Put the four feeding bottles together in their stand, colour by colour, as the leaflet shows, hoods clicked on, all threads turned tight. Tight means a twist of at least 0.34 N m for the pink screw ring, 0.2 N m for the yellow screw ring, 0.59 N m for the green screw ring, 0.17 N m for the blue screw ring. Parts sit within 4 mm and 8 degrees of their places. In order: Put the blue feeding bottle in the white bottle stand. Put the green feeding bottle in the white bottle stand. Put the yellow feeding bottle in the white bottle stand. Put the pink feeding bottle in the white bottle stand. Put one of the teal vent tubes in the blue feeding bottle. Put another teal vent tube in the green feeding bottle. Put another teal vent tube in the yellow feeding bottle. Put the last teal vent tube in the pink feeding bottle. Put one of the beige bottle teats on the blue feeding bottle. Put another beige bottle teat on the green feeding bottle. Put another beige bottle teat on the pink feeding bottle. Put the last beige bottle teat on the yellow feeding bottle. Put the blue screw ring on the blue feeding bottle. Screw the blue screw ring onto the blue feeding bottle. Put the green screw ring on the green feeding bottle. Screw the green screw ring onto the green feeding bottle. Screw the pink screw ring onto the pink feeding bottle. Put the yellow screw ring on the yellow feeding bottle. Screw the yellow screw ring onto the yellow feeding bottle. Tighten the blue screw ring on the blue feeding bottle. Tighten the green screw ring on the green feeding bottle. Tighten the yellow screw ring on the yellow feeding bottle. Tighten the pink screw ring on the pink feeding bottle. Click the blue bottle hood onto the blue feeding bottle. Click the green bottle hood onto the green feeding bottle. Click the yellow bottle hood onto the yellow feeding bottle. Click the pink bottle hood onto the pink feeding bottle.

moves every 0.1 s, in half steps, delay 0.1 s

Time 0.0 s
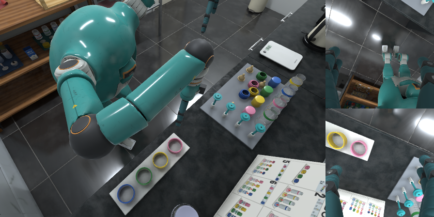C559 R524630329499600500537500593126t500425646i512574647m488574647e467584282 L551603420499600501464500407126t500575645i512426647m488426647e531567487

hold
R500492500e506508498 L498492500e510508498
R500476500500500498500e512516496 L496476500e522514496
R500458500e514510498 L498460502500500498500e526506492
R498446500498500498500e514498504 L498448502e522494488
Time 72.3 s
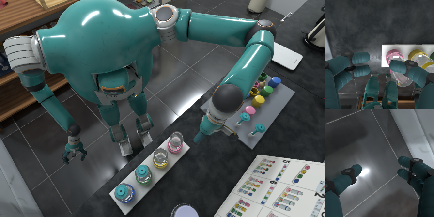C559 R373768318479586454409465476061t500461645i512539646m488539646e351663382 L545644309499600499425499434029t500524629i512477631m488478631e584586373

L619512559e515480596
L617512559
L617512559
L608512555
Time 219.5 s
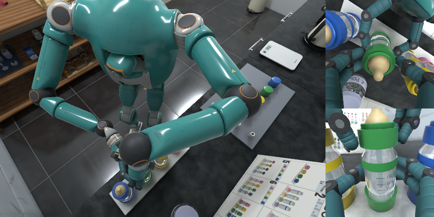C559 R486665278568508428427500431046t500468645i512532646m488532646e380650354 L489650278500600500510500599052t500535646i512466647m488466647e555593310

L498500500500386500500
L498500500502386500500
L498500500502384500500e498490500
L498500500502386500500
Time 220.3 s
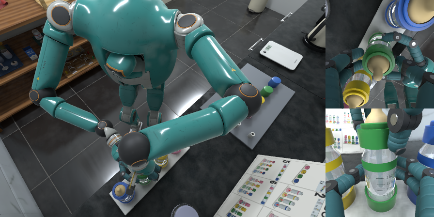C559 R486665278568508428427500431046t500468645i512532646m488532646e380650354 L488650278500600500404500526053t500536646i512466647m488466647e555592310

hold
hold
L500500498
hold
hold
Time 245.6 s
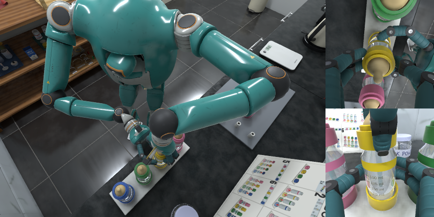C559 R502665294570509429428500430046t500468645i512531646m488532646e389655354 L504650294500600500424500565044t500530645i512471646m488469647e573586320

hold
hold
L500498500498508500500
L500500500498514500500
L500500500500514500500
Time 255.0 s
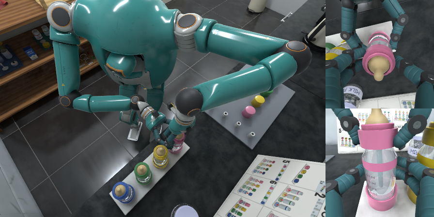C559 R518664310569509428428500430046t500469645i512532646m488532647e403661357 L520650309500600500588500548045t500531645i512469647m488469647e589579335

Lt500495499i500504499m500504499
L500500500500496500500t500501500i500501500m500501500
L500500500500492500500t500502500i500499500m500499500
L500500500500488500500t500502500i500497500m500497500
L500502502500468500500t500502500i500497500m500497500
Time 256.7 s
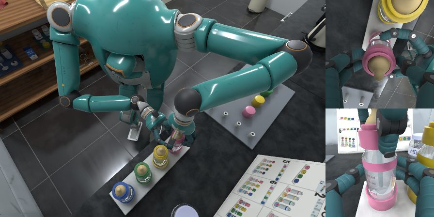C559 R518664310569509429428500430046t500469645i512532646m488532647e402661357 L520650309500600500411500546053t500535646i512466647m488465647e588578335

hold
L500500500500498500500
hold
hold
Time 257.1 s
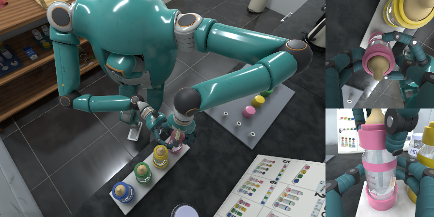C559 R518664310569509429428500430046t500469645i512532646m488532647e402661357 L520650309500600500406500535053t500535646i512466647m488465647e588578335

L500500498
hold
L500500498
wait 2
Lt500496500i500504500m500504500
Lt500495500i500505500m500505500
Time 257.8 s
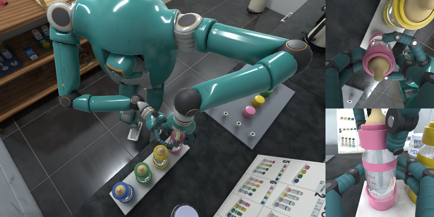C559 R518664310569509429428500430046t500469645i512532646m488532647e402661357 L520650309500600500406500535053t500535646i512466647m488465647e588578335

Lt500495500i500505500m500505500
Lt500499500i500505500m500501500
Lt500489497i500508498m500508498
Lt500477493i500516496m500517496
L498500500500504500500t500469488i500523493m500524493
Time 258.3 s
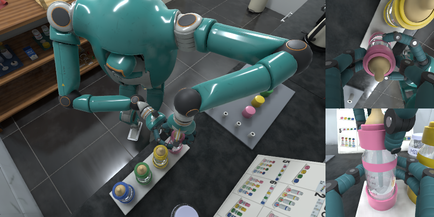C559 R518664310569509429428500430046t500469645i512532646m488532647e402661357 L520650309500600500406500535045t500531645i512470647m488469646e588578335

L500500500500518500500
L500500500500536500500t500470489i500524493m500525493
L500500500500554500500
L500500502500568500500
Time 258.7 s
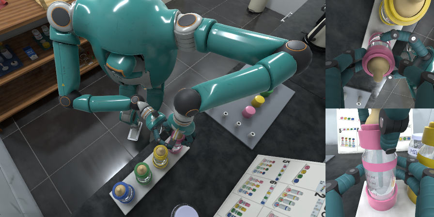C559 R518664310569509429428500430046t500469645i512532646m488532647e403661357 L519650309500600500415500552043t500530645i512471647m488469646e588578334

L502500502498572500500
L502500500498572500500
L502500500500562500500
L500500500500550500500
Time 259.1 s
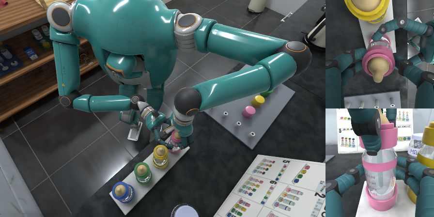C559 R518664310569509428428500430046t500469645i512532646m488532647e403661357 L520650309500600500453500588043t500530645i512471647m488469646e588579335

L500500500500540500500e498494500
L502500500500536500500
L502500500500530500500
L500500500500520500500
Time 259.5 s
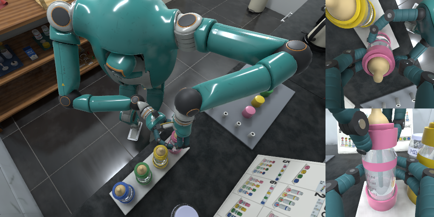C559 R518664310569509429428500430046t500469645i512532646m488532647e403661357 L520650309500600500484500599043t500530645i512471647m488469646e588579335

L500500500500510500500
hold
hold
L502500498500512498500
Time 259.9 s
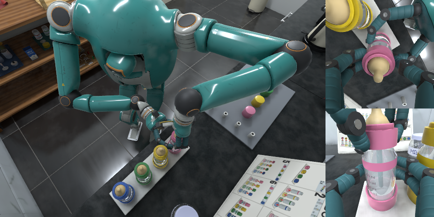C559 R518664310569509428428500430046t500469645i512532646m488532647e403661357 L520650309499600500489499599043t500530645i512471647m488469646e588579335

L502500498500524498500
L500500500498528500500
L500500500498526500500
L500500500500516500500
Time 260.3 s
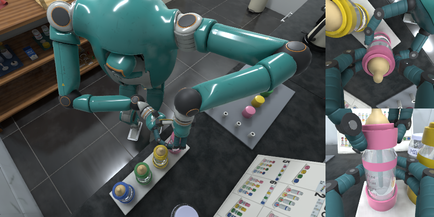C559 R518664309569509428428500430046t500469645i512532647m488532647e403661357 L520650309500600500505500600043t500530645i512471647m488469646e588579335

hold
hold
Rt500532488i500472491m500472491 L502500498500512500500
L502500498500524500500
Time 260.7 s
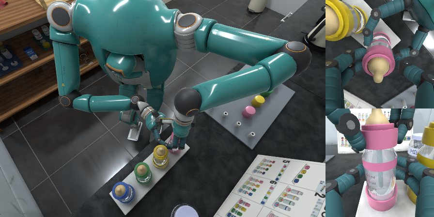C559 R518664309569509428428500430046t500469645i512532646m488532647e403661357 L520650309500600500513500599043t500530645i512471647m488469646e588579335

L502500500500526500500
L500500500498524500500
L500500500498516500500
L500500498500506500500
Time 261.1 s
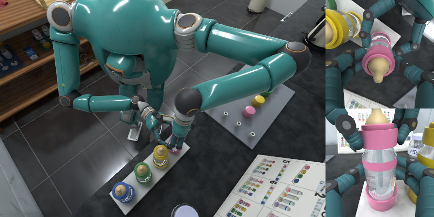C559 R518664309569509428428500430046t500469645i512532646m488532646e403661357 L520650309500600500530500596043t500530645i512471647m488469646e589580335

hold
hold
L500500500500518500500
L500500500500538500500
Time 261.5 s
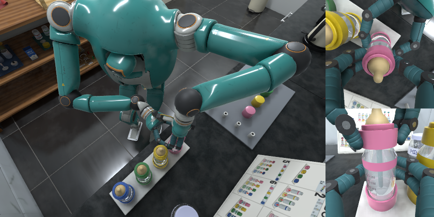C559 R518664309569509428428500430046t500469645i512532646m488532646e403661357 L520650309500600500535500594043t500530645i512471647m488469646e588580335

L502500498498544500500
L500500498498540500500e498494500
L500500498500526500500
hold
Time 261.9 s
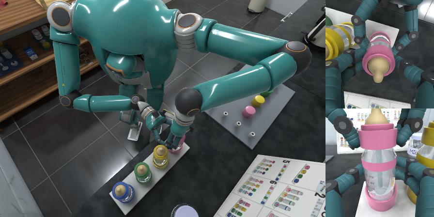C559 R518664309569509428428500431046t500468645i512531646m488531646e403661357 L520650309500600500557500582043t500530645i512471647m488470646e589579335

hold
L500500498498520500500
L500500498498538500500
L500500498500542500500
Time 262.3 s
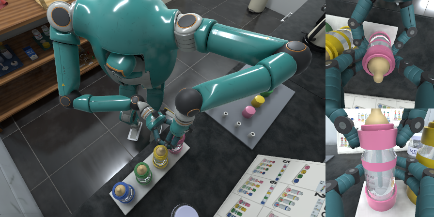C559 R518664309569509428428501431046t500468645i512531646m488531646e403661357 L520650309500600500570500571043t500530645i512471647m488470646e589579335

L500500498500540500500
L500500498500526500500
Rt500534487i500474492m500474493
hold
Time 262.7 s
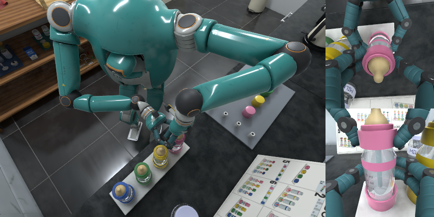C559 R518664309569509428427501431046t500467646i512531646m488531646e403661358 L520650309500600501582500558043t500530645i512471647m488470646e589580335

hold
R500502504t500518495i500487497m500487497 Lt500484496i500513497m500513497
Rt500499500i500499500m500499500 Lt500499500i500501500m500501500
R498502504t500499500i500501500m500501500 L500498498t500501500i500499500m500498500
R498500504t500498500i500502500m500502500 L500494498t500502500i500497500m500497500
R494500508t500497500i500503500m500503500 L500482500t500502500i500497500m500496500
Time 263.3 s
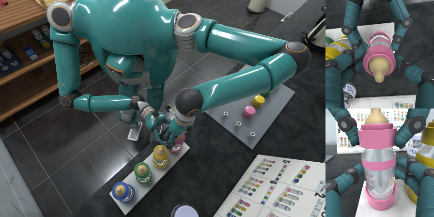C559 R517664310569509428428500431050t500466646i512533646m488533646e403662358 L520650309500600501582500557047t500533645i512469647m488469647e589580335

R488500514t500495500i500505500m500505500 L500464502
R480500522i500505501m500505501 L500436502500498500500t500501499m500499500
R472500528i500503501m500503501 L502416500500492500500t500501500i500498500
R464500534 L518426498500478500500
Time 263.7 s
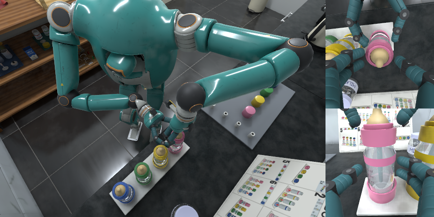C559 R515664313569509429428500430059t500461646i512537646m488537646e400662359 L520642309500600500582500557051t500534645i512467647m488465647e589577336

R460498536498498500500 L538450494500462500500i500499500
R458494522494490502500 L572478485500448500500
R454488504490482502500 L604500479502438500500
R448486498488476504500 L622514477502434500500
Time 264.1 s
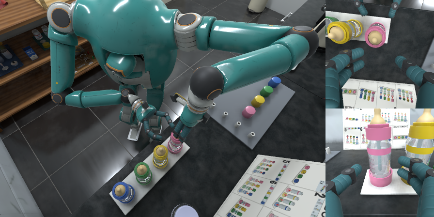C559 R506664320572508431431498428061t500460646i512539647m488538647e390662362 L529630307499600499564501577053t500535645i512466647m488466647e594573344

R442486501490474506500 L628516479500432500500
R438492507494472508500 L628518483500432498500
R434498515498470510500 L628520487500432498500
R432506521500470514500 L630520491500434500500
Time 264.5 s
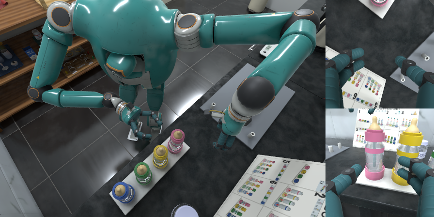C559 R492661321585508448448490415061t500460646i512539647m488538647e366647361 L560634303499600500511500599053t500535645i512466647m488466647e602572366

R432516527504472514500 L630518497498434500500e512498554
R434526535508474514500 L630518505498432498500
R438536543510476514500 L624518513500434498500
R442544549514476514500 L624520527500434500500
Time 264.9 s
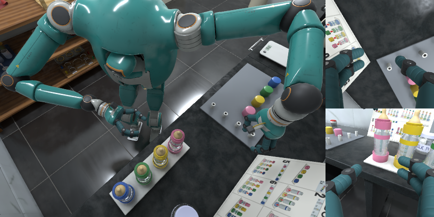C559 R479665327592517464466488407061t500460646i512539647m488538647e355637365 L585637303499600499466500594053t500535645i512466647m488466647e604571375

R446550552514478512500 L622520537500434500500
R454554554514480508500 L618520551500434498500
R462558556514484502500 L613518563500434498500e498496550
R468558552512490496500 L603518575500434500500e496496554
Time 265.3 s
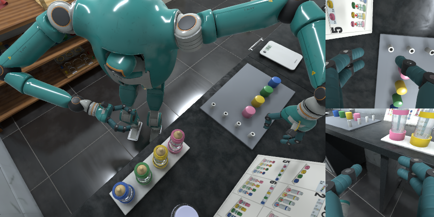C559 R467675339594528482483496402061t500460646i512539647m488538647e347633374 L611642312500600500425500566053t500535645i512466647m488466647e604569384

R474558548512496492500 L595518585500434500500e494492554
R480556538508504490500 L585518595500434500500e491488558
R482558528506514488500e521570608 L577520603500432500500e489490558
R480560514504526486500e533576626 L567520607500434498500e486490556
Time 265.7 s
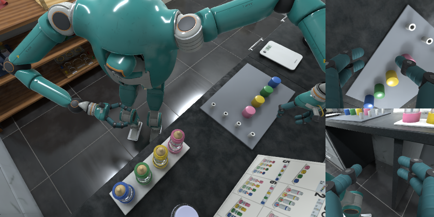C559 R461688349596524488486505401061t500460646i512539647m488538647e346643390 L632646331499600499402499520053t500535645i512466647m488466647e603568396

R472566502504538490500e545568632 L563520611500434498500e484492554
R456576492504550496500e559560643 L557524614500434500500e484488544
R438586485504560502500 L553528616500434502500e482472522
R414598485508568512500e587534643 L547532616500434500500e482464498
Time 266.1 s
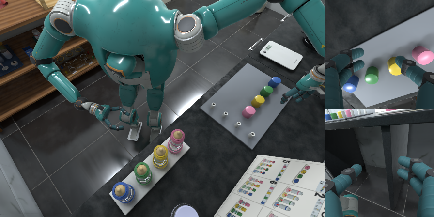C559 R454703350591518463460510409061t500460646i512539647m488538647e355658419 L646651355500600499405500469053t500535645i512466647m488466647e600566407

R392612493514574520500e597524635 L545534616502434500500e488468484
R370620511522576528500e595510615 L541534610500440500500e496482478
R354622527530576534500 L537530598500448500500e504494478
R346622551536576538500 L527520572502460500500e506502480
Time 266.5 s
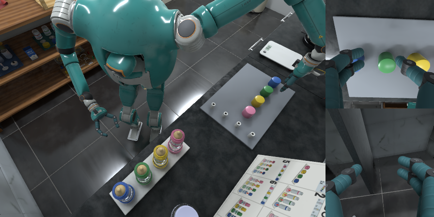C559 R431727348557535425419509442061t500460646i512539647m488538647e374664448 L655658380500600499431499428053t500535645i512466647m488466647e597560405

R347616573542572540500 L514512542502476498500e504502484
R357604591548568536500 L506506520500490498500e502500490
R369588603548564532500 L502500506500498500500e500500498
R389570609548560528500
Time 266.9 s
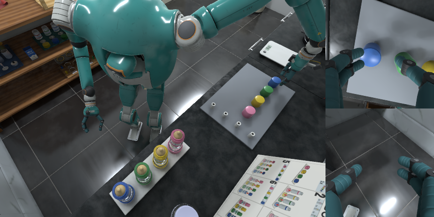C559 R392755367494571430401489498061t500460646i512539647m488538647e388662461 L659661392500600499448499415053t500535645i512466647m488466647e598560402

R413554605548554524500e514504502
R433538595544546518500e512506496
R453526578538538514500
R476512544522524508500
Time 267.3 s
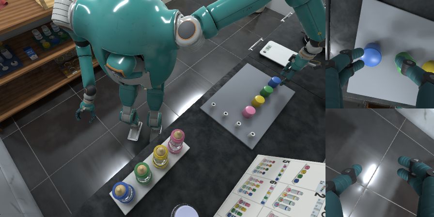C559 R374765388463584461407471524061t500460646i512539647m488538647e390662462 L659661392500600499448500415053t500535645i512466647m488466647e598560402

R494504512508508502500
hold
hold
hold
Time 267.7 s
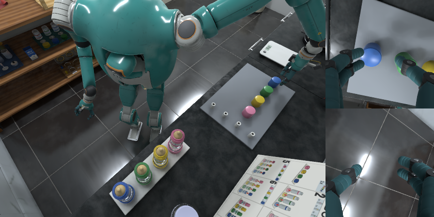C559 R371767395457586473411465530061t500460646i512539647m488538647e391663461 L659661392500600500448500415053t500535645i512466647m488466647e598560402

hold
R500500496
R500500496
hold
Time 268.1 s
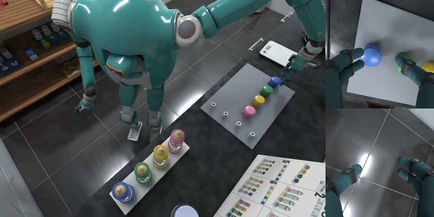C559 R371767394457586473411465530061t500460646i512539647m488538647e391663461 L659661392500600500448500415053t500535645i512466647m488466647e598560402

hold
L496510514
L494520528
L494536528
L496548522
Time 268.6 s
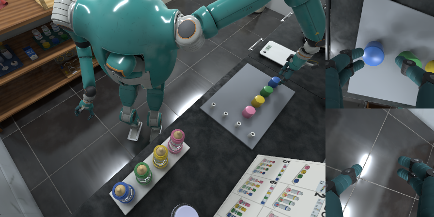C559 R371767394457586473411465530061t500460646i512539647m488538647e391663461 L658663395500600500448500415053t500535645i512466647m488466647e599561404

L498544510
L500532502
L500516500
L500504500
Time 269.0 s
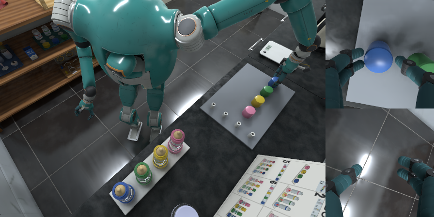C559 R371767394457586473411465530061t500460646i512539647m488538647e391663461 L657672397500600499448499415053t500535645i512466647m488466647e601566404

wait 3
Lt500496500i500504500m500504500
Lt500495500i500505500m500505500
Lt500495500i500505500m500505500
Lt500495500i500505500m500505500
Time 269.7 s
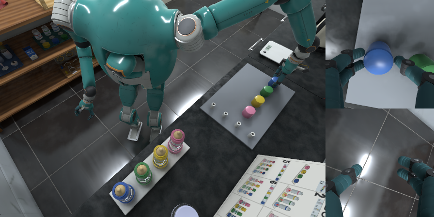C559 R371767394457586473411465530061t500460646i512539647m488538647e391663461 L657673397500600499448500415046t500532645i512469647m488469647e601566404

Lt500495500i500505500m500505500
Lt500499500i500501500m500501500
Lt500495499i500504499m500503499
Lt500490497i500508498m500507498
L500498500t500486496i500511497m500510497
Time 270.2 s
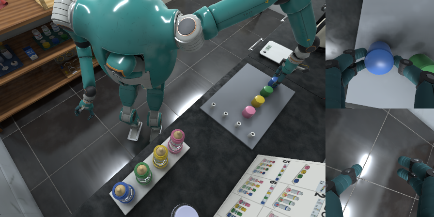C559 R371767394457586473411465530061t500460646i512539647m488538647e391663461 L657673397500600499448500415042t500530646i512471647m488471647e601566404

L500484498
L498466494t500487497i500511498m500510498
L490444472500504500500e482458486
L480428444500508500500e474444472
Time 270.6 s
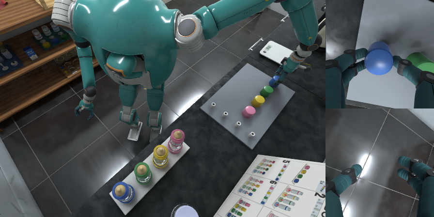C559 R371767394457586473411465530061t500460646i512539647m488538647e391663461 L657667396500600500447500415038t500528645i512472646m488473646e599561403

L471428416500518500500
L465436396500528502500
L463440388500536502500
L463442388500540502500
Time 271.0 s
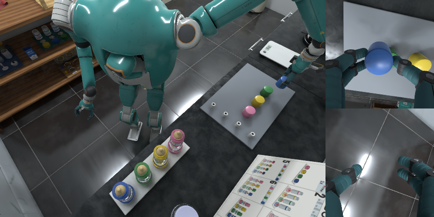C559 R371767394457586473411465530061t500460646i512539647m488538647e391663461 L651652376500600500434500425038t500528645i512472647m488473646e593550397

L461442388498542502500
L457442386498542500500
L457444388500542500500e498494484
L455444390500542502500e506504484
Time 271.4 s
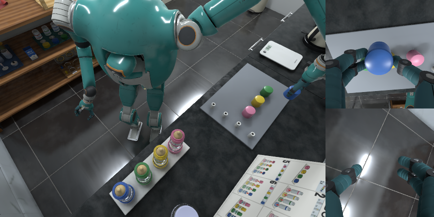C559 R371767394457586473411465530061t500460646i512539647m488538647e391663461 L643639352501600500413501450038t500528645i512473647m488473646e591547393

L453442392498540502500
L449442392498542500500
L445444394500542500500
L441444397500542502500
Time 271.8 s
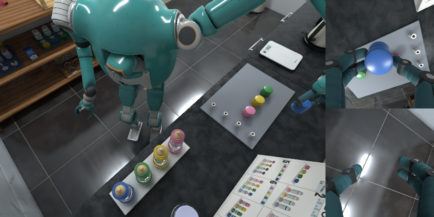C559 R371767394457586473411465530061t500460646i512539647m488538647e391663461 L634628331500600500403500476038t500528645i512473647m488473646e592548389

L437444401498542502500
L431444403498542500500
L425450403500542500500
L419460407500542500500e535586426
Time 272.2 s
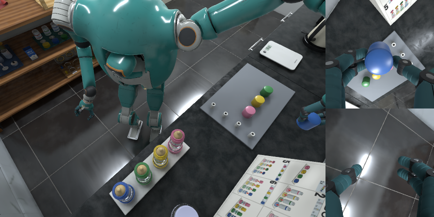C559 R371767394457586473411465530061t500460646i512539647m488538647e391663461 L620615308500600500400500508038t500528645i512473647m488473646e595553378

L417480417500538502500
L417494423498536502500
L413500431498534500500e495608398
L405500435500534500500e471556412
